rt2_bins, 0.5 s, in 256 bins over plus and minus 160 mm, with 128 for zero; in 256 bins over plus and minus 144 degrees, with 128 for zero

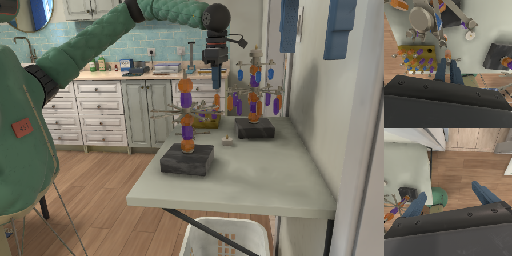R 731 -448 325, 0 0 -100, 0 -100 0, 110. L 718 130 179, 0 1 -100, -48 -88 0, 12. Base. Camera 552 -799 345, 8 94 -32, 99 -9 -4

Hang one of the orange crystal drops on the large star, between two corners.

0 128 128 128 128 128 128 0 137 36 130 128 128 127 233 128 128 128
